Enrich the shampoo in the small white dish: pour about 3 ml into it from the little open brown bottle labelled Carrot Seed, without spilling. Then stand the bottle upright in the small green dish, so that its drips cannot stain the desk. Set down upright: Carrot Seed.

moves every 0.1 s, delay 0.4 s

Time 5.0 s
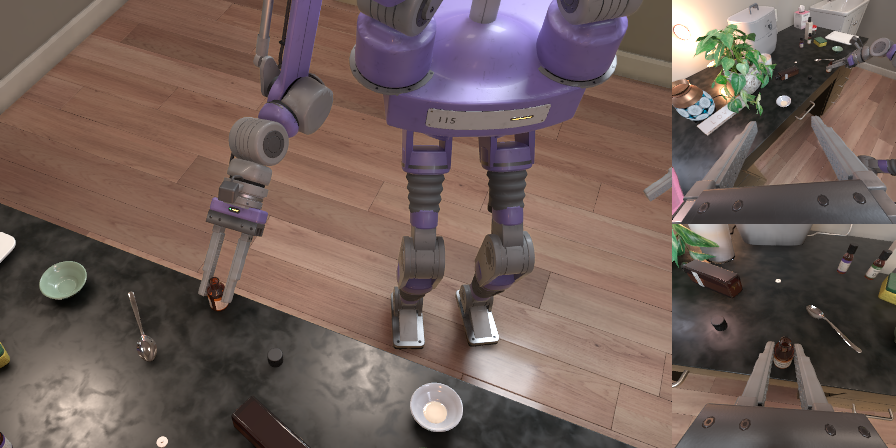C550 R454723398473562426406500534027e501604475 L600659382424557470463499593080e622591496

R534484478501488507500
R531490480502487509500
R528494481502486511500
R527496482502486511500
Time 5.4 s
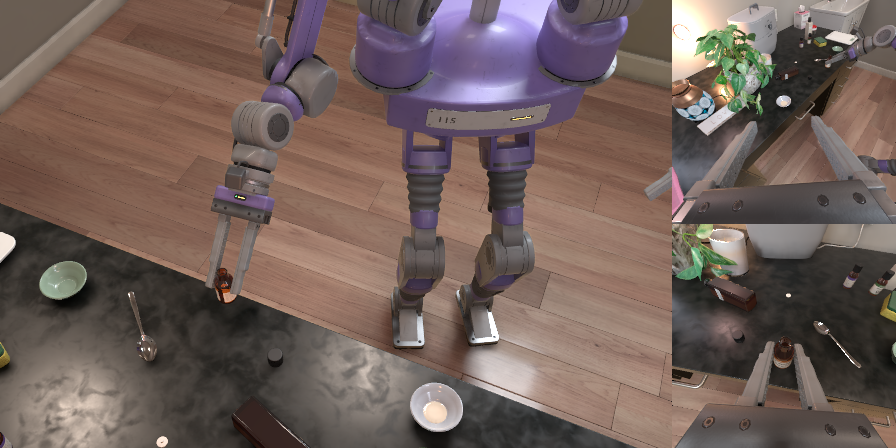C550 R461712394478562425404499528027e510597483 L600658382424557470463499593080e622591496

R527497483502487511500
R527498483501487511500
R527500483501486512500
R527500482501486512500
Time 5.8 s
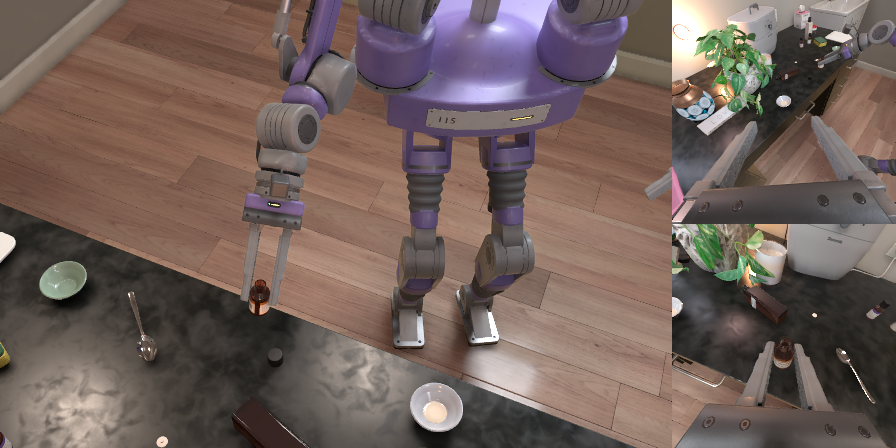C550 R475706384484562423401486509027e516594485 L600659382424557470463499593080e622591496

R527500482501487511500
R527502482501487511500
R527503483500487512500
R528503483500487512500
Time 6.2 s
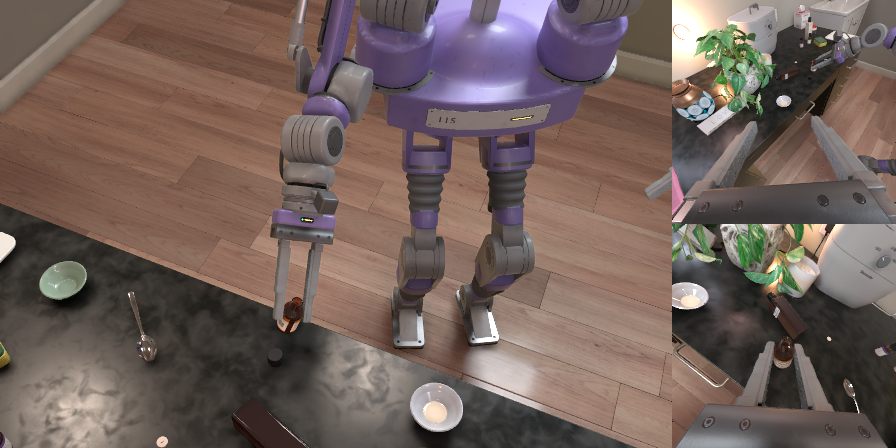C550 R487706377489562422406468488027e519595484 L600659382424557470462499593080e622591496

R528503482500487512500
R527504482500487512500
R527505482499487512500
R528506482499487512500
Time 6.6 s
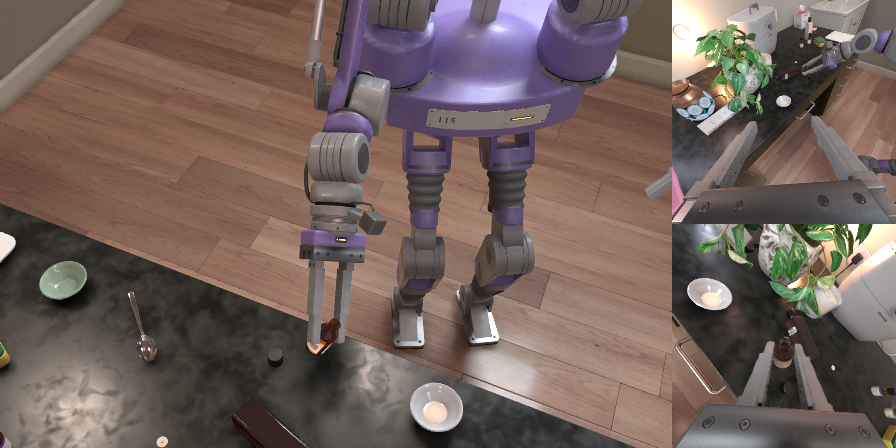C550 R499706369493561421418452470027e521596480 L600659382424557470462499593080e622591496

R528508483499487512500
R527509483499488512500
R524510484499489511500
R521510486499490510500
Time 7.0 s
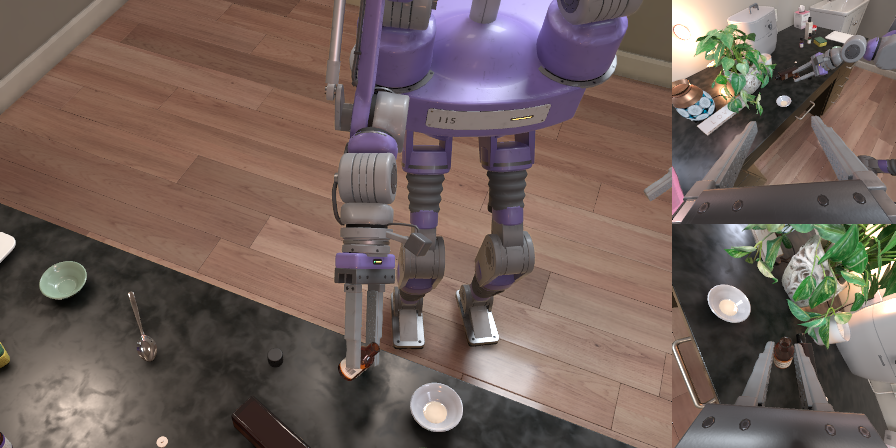C550 R511708360498560420436438455027e524599475 L600659382424557470462499593080e622591496

R516510490499492507500
R511508493499494505500
R505504496
R502502499500499501500
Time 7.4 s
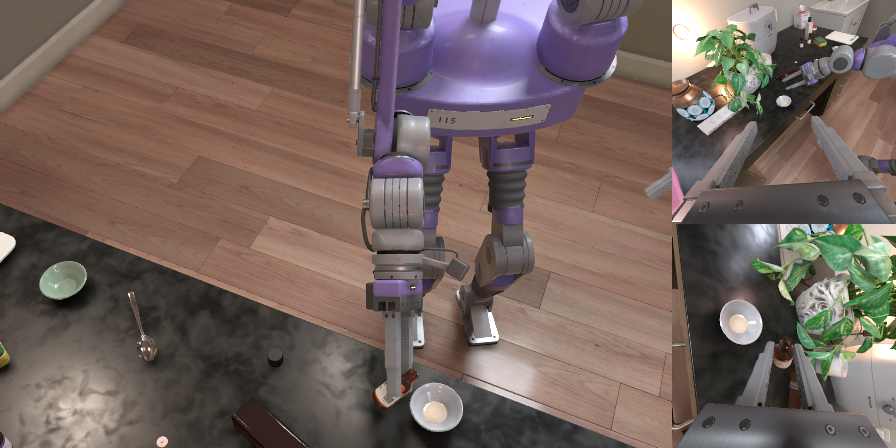C550 R523712353502559420457428446027e526604468 L600659382424557470462499593080e622591496

hold
hold
R500499500
hold
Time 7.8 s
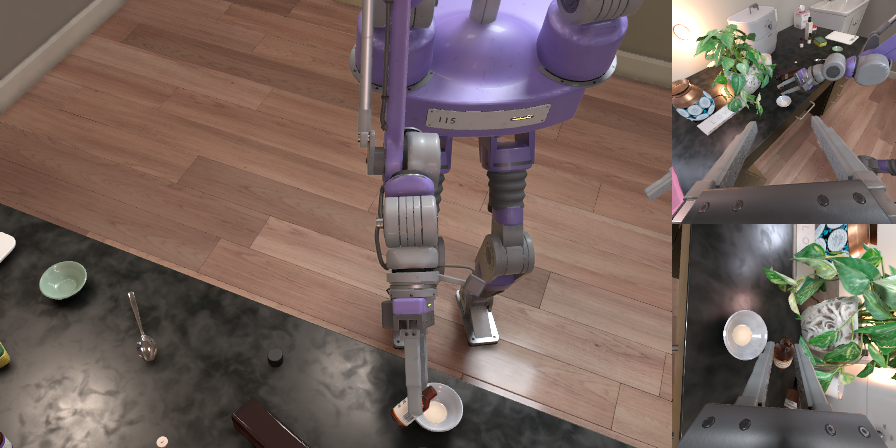C550 R528716349504559419469424443027e528607464 L600659382424557470462499593080e622591496

R500500500
R500500500499499502500
R500501500499497504500
R500501499499495506500
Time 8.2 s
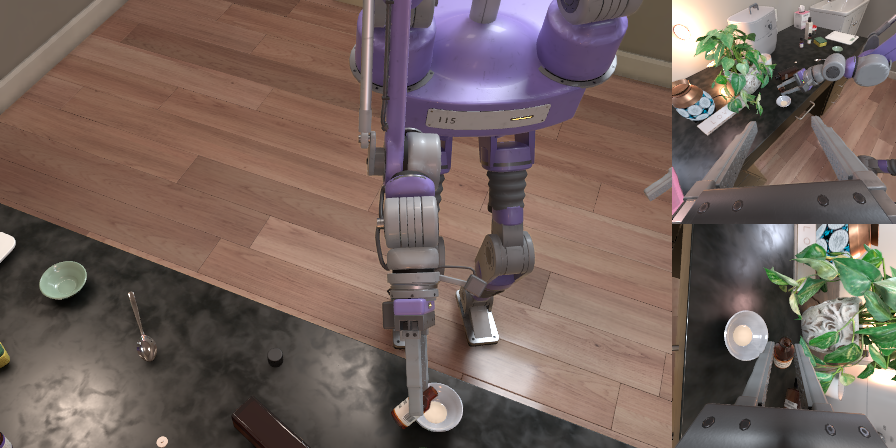C550 R528716349504559419469424443027e528607464 L600659382424557470463499593080e622591496

R500502498499494508500
R500503498498493511500
R501503498497492513500
R501502499497491513500
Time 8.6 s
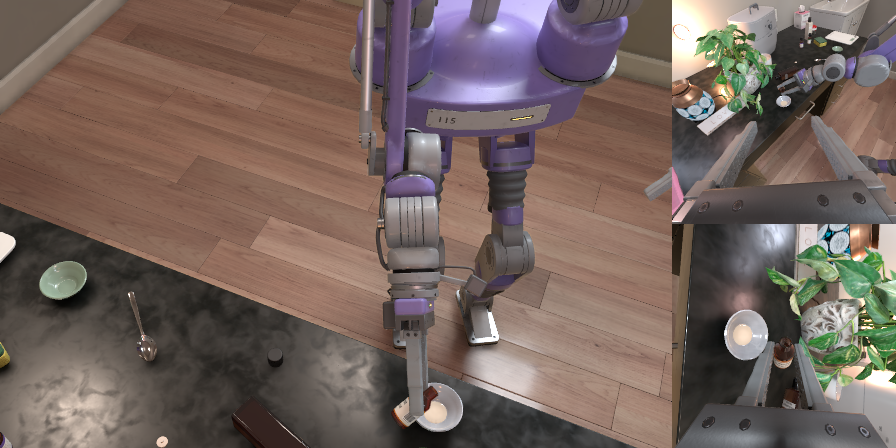C550 R528716349504558419473422443027e528608464 L600659382424557470463499593080e622591496

R501501499497491513500
R501501498497491513500
R502500498497491513500
R502500498497492513500
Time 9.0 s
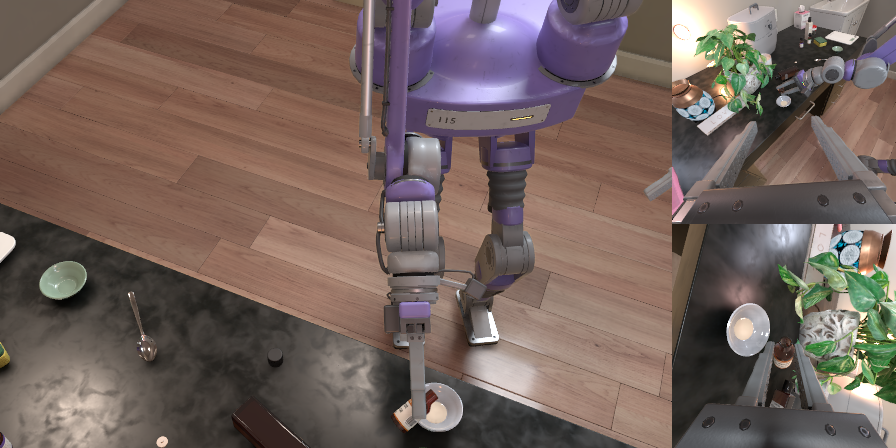C550 R528717348503556417492418444027e528609463 L600659382424557470462499593080e622591496

R501499498497492512500
R501499499497493511500
R501500499497494510500
R502500499498496508500
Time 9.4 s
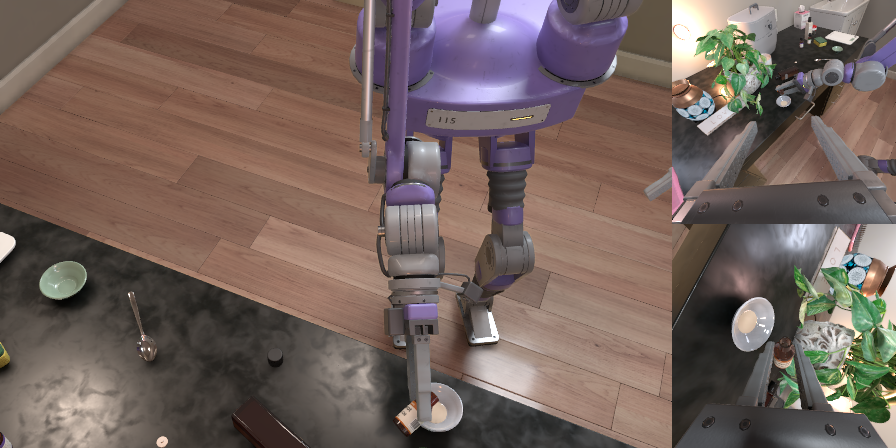C550 R529717347504553416517416448027e528610461 L600659382424557470463499593080e622591496

R501499500499497505500
hold
hold
hold
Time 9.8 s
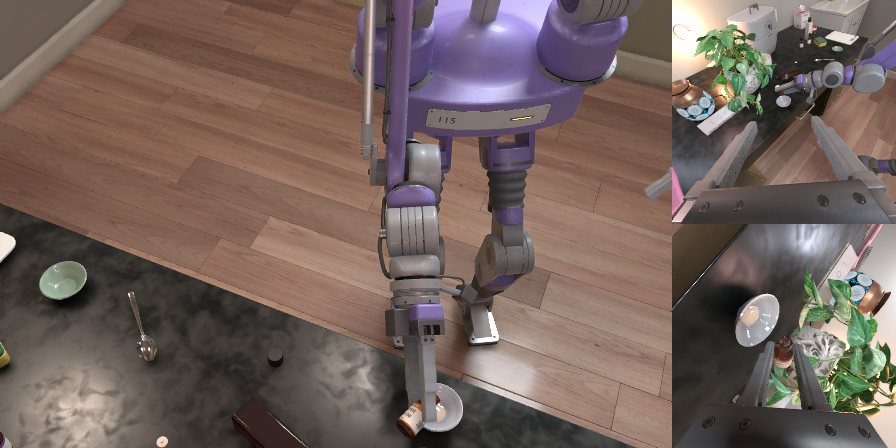C550 R530717347504550414537419455027e528611460 L600659382424557470463499593080e622591496

hold
hold
hold
hold
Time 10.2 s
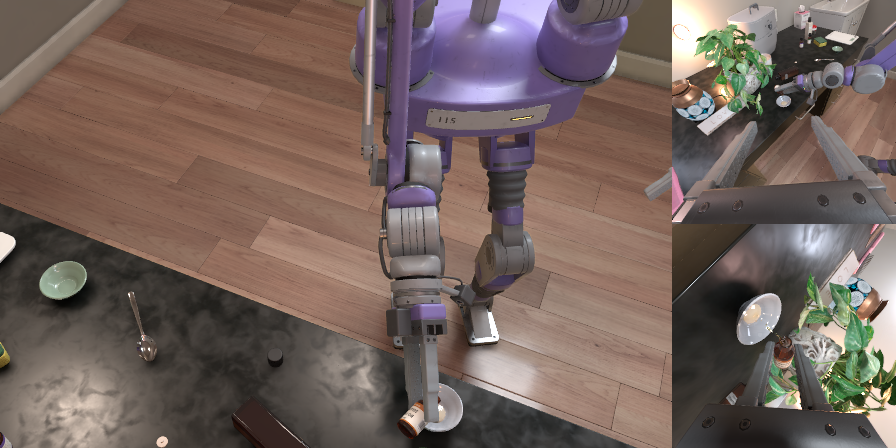C550 R530717347504550413542420456027e528611460 L600659382424557470463499593080e622591496

hold
hold
hold
hold
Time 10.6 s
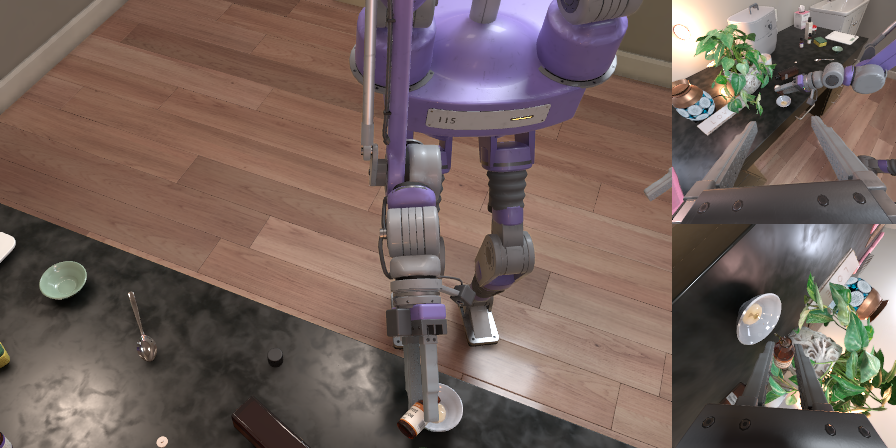C550 R530717347504550413541420456027e528611460 L600659382424557470463499593080e622591496

hold
hold
hold
R500500500500501499500
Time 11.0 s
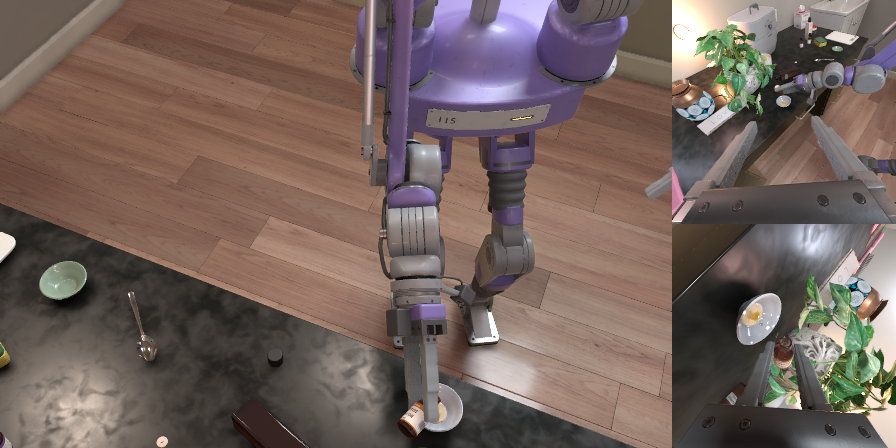C550 R530717347504550413541420456027e528611460 L600659382424557470463499593080e622591496

R500500500501502496500
R499500500502504493500
R498500501502506491500
R498501502503507489500
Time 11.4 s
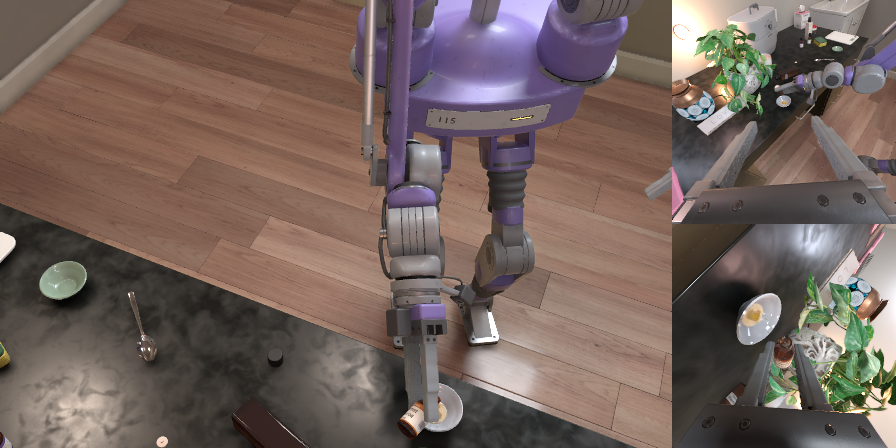C550 R530717347504550413541420456027e528611460 L600659382424557470463499593080e622591496

R499501502503508487500
R499500501503508487500
R499500501503508487500
R499500502503508488500
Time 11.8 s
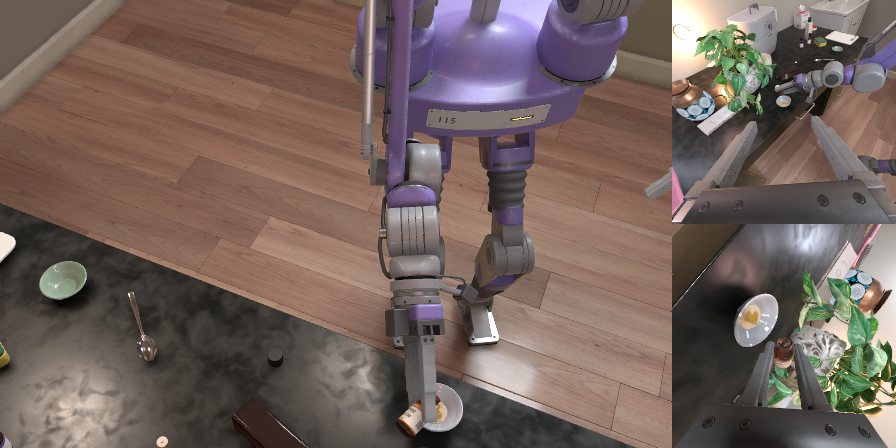C550 R529717347504551414531418452027e528611461 L600659382424557470463499593080e622591496

R499499502503508489500
R499499502502506491500
R500499501501504494500
R500499500501502497500
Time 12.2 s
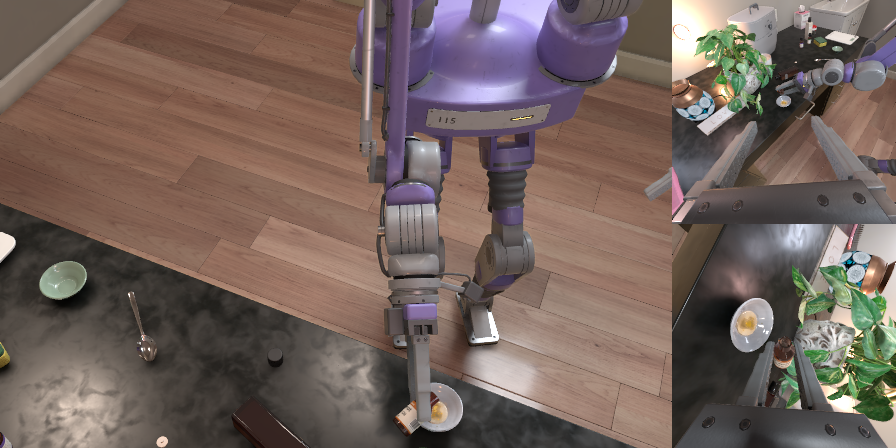C550 R529717348504554416508416446027e528610462 L600659382424557470463499593080e622591496

R500499500501501499500
hold
hold
hold
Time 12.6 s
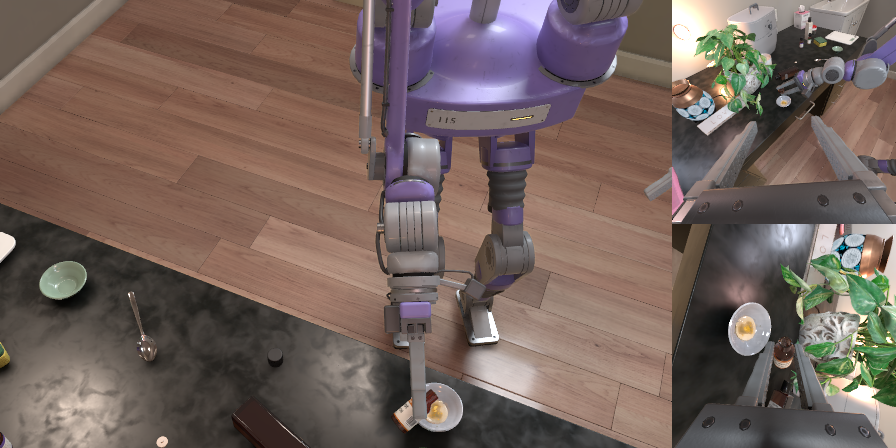C550 R528717348504556418491418443027e528609463 L600659382424557470463499593080e622591496

hold
hold
hold
hold
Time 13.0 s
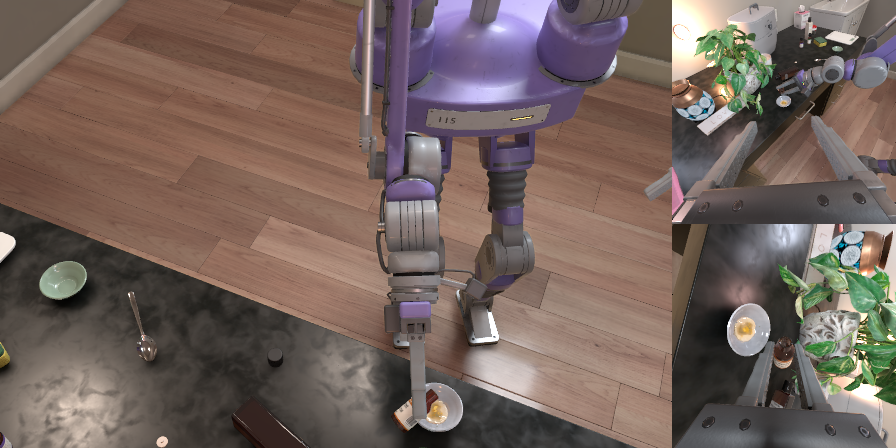C550 R528717348504557418490419443027e528609463 L600659382424557470463499593080e622591496

hold
R496498502500502498500
R492496504500504496500
R486493506501506494500
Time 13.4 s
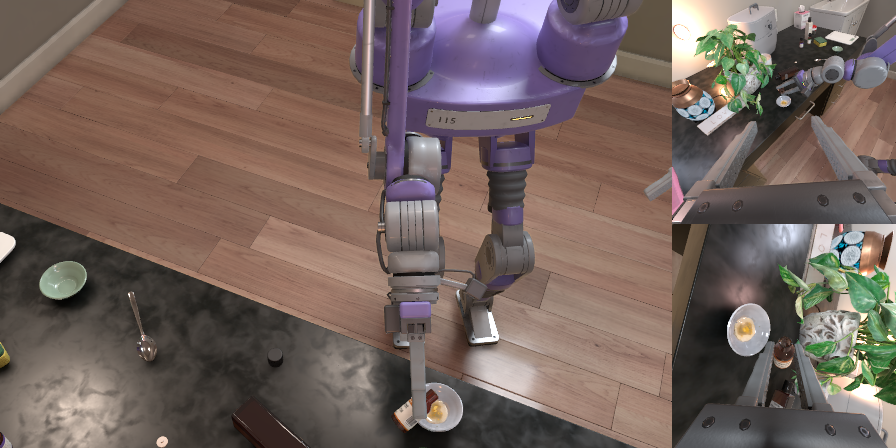C550 R528717348504557418490419443027e528609463 L600659382424557470463499593080e622591496

R481492508501508492500
R476491510501511489500
R472491511501512488500
R470492512501513488500
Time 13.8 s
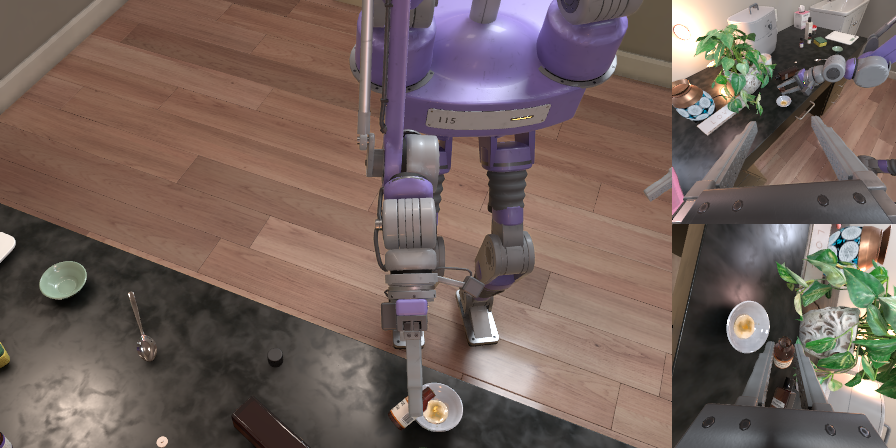C550 R527716349503557418486419443027e527608464 L600659382424557470463499593080e622591496

R469493512501513488500
R470494512501513488500
R470495512501513488500
R470495512500514488500
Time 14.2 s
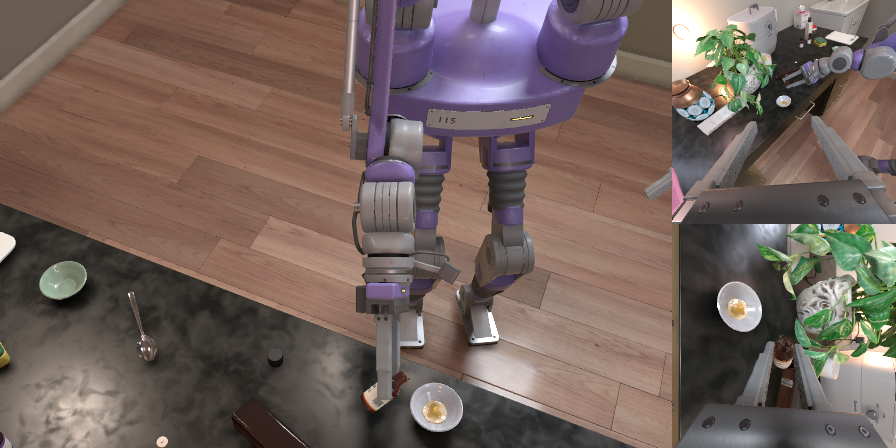C550 R517712353500558419465424446027e525604469 L600659382424557470463499593080e622591496

R470495512500514489500
R471496512500513489500
R471496512499513488500
R470497512499513488500
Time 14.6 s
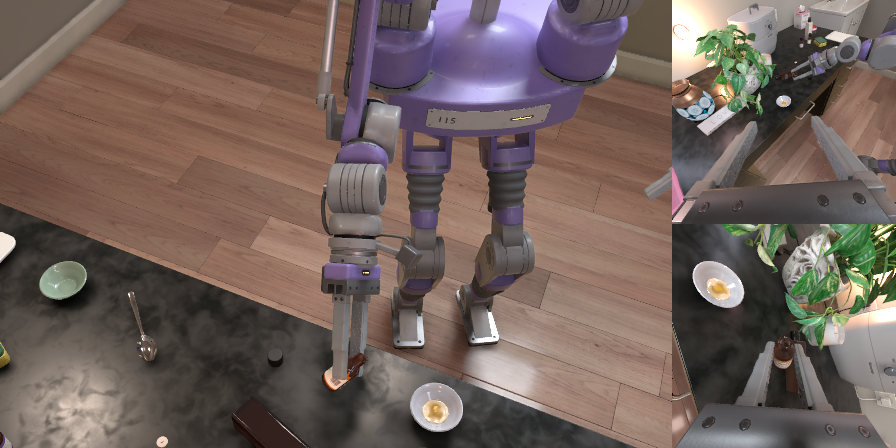C550 R503709359495560420441434454027e521601473 L600659382424557470463499593080e622591496

R470497512499513488500
R470497512499514488500
R470497512498514489500
R470498512498513489500
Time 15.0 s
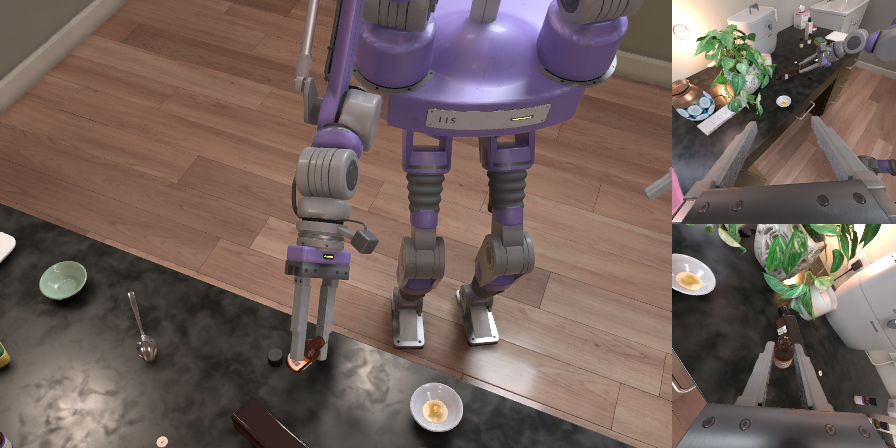C550 R490707365489561421422446469027e518599476 L600659382424557470463499593080e622591496

R471498512498513488500
R470498512498514489500
R470498512497514489500
R471498512497513489500
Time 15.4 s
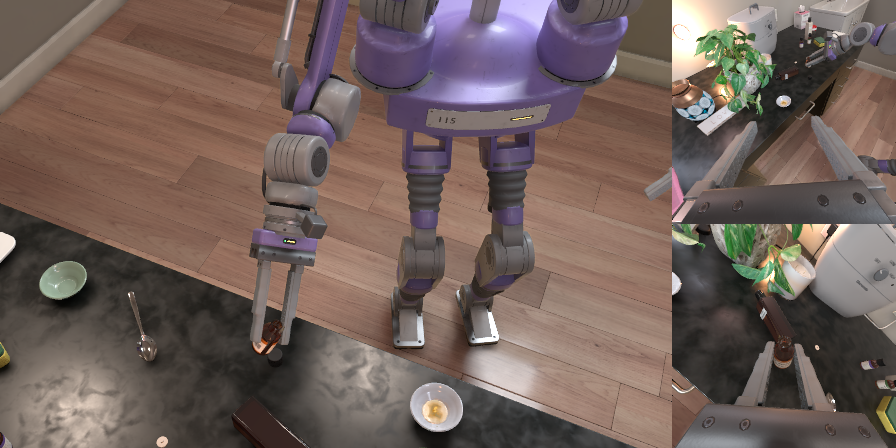C550 R477706370484562423409461488027e515598479 L600659382424557470463499593080e622591496

R470499512497513489500
R467499514497514489500
R463499515497514490500
R457500517497513493500
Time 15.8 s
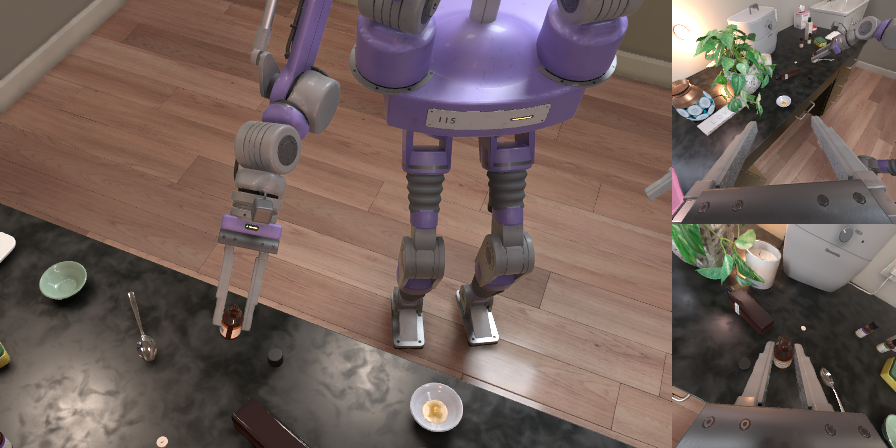C550 R463705376480562424403479509027e512597481 L600659382424557470463499593080e622591496

R452500520498512496500
R450501521499511499500
R450502520500510500500
R451503520501509500500
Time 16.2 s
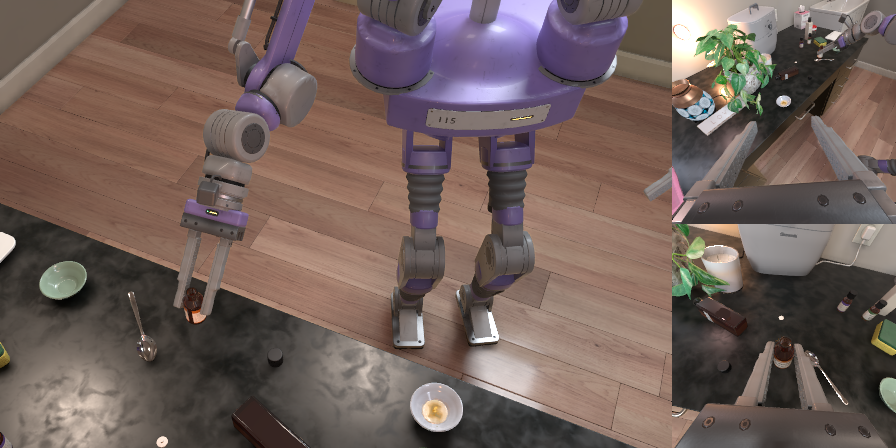C550 R449705382474562426405496529027e508598482 L600659382424557470463499593080e622591496

R451504521501509500500
R451506521500509501500
R452508520500508501500
R456511518500507500500
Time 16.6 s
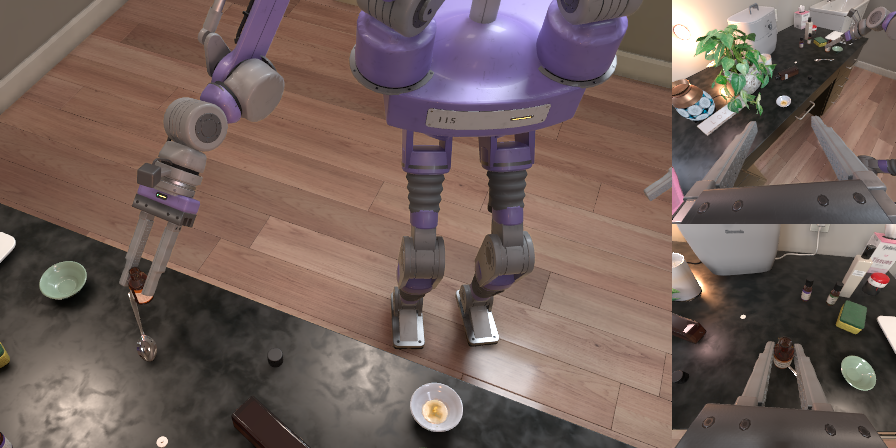C550 R427705391465561429411500545027e501600482 L600659382424557470463499593080e622591496

R462512516500507500500
R473513512500505500500
R483512508500503500500
R492508503
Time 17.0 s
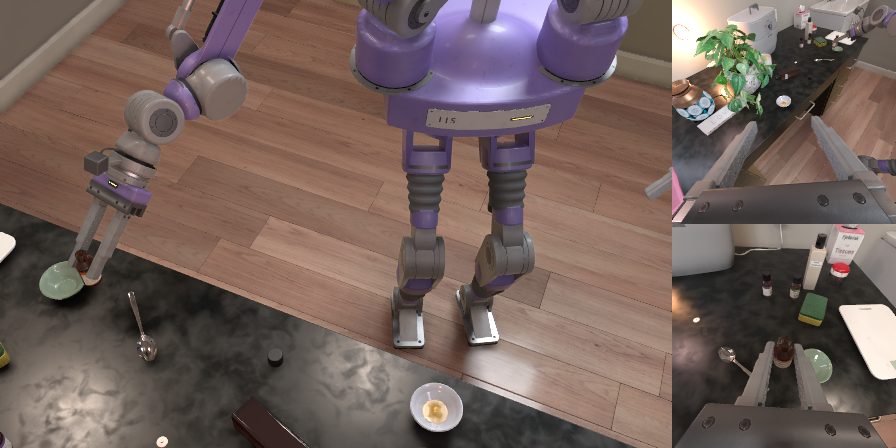C550 R405708400456562435417500556027e492604482 L600659382424557470463499593080e622591496

R498503501
hold
R500500500
hold
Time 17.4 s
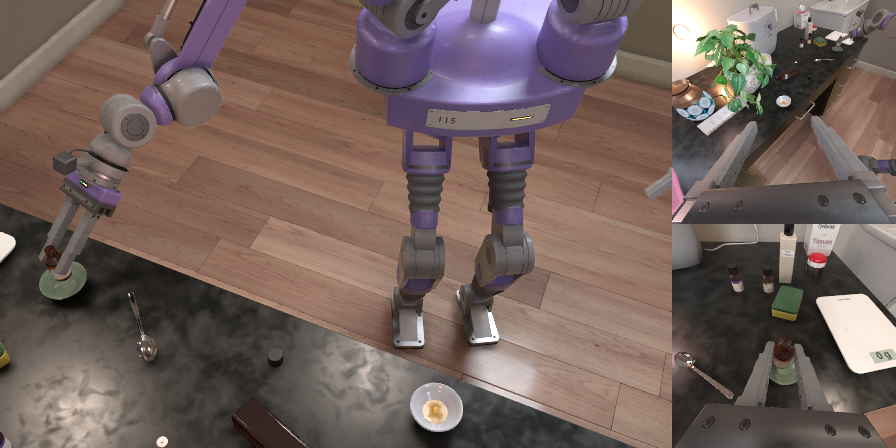C550 R393714406451562438422500562027e485609481 L600659382424557470463499593080e622591496

hold
R500501500
R500503500
R500506500
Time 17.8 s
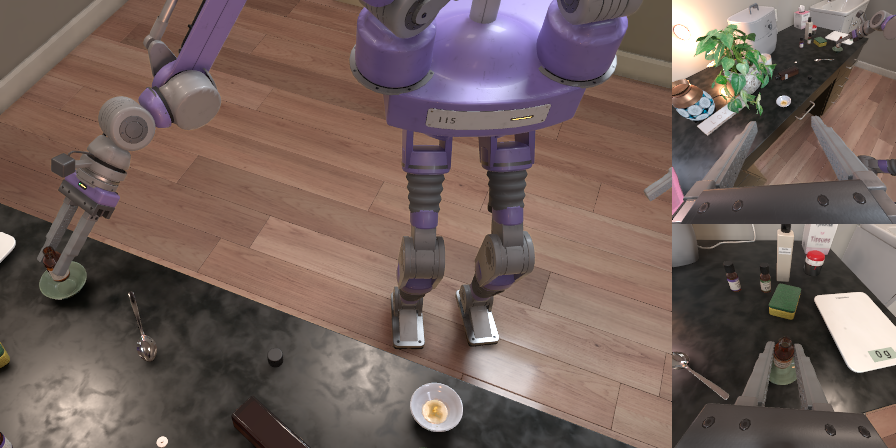C550 R392715406451562438422500563027e484610480 L600659382424557470463499593080e622591496

R500508500
R500510500
R500511500
R500510500
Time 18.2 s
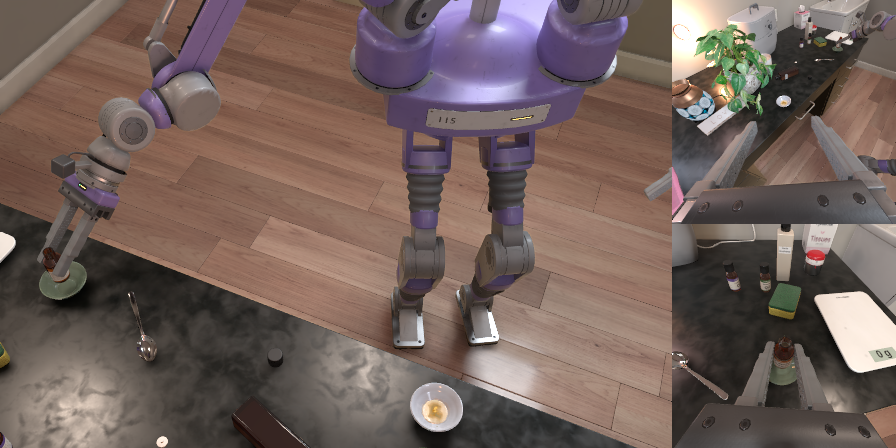C550 R392715406451562438422500563027e484611480 L600659382424557470463499593080e622591496

R501508500
R500506500
R500504500
R500502500
